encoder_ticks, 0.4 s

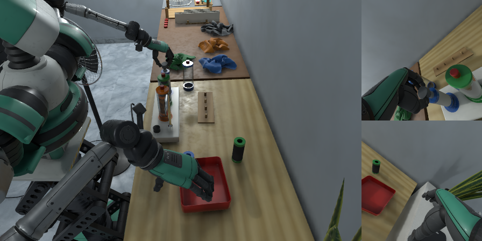R joints 73 80 -56 134 -112 80 -127, 421 -251 304, 0 0 -100, 100 0 0, 96, tips 15 -12 123, 21 106 124, 4 106 125, -13 107 122, -28 104 102. L joints 61 125 -79 128 65 -27 30, 334 517 207, 9 16 -98, -99 -12 -11, 27, tips 15 -26 124, 21 -68 126, 4 -67 125, -12 -61 122, -27 -63 109. Torso joints 313. Base. Camera 440 -583 806, -3 75 -66, 100 0 -4
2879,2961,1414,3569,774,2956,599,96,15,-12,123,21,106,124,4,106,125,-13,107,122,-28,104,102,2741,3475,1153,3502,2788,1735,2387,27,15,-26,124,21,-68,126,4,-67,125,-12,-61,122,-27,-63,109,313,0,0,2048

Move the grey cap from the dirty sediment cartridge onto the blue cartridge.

2879,2961,1414,3569,774,2955,599,96,15,-12,123,21,106,124,4,106,125,-13,107,122,-28,104,102,2830,3488,1052,3559,2558,1725,2521,12,15,-33,122,21,-63,125,4,-65,125,-12,-61,122,-27,-64,109,313,0,0,2048
